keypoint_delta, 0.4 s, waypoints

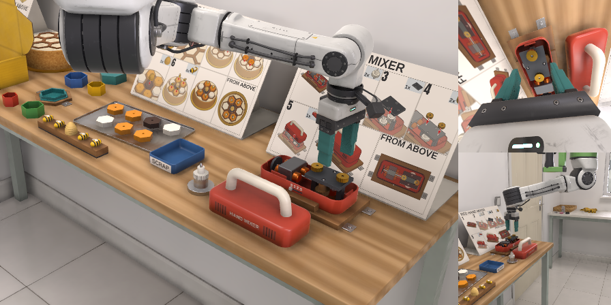R 237 594 1100, 0 100 0, -73 0 -68, 62. Base. Camera 722, 2 48 88, 100 -3 0

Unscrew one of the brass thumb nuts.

R485510511497500448505501553 B500500500
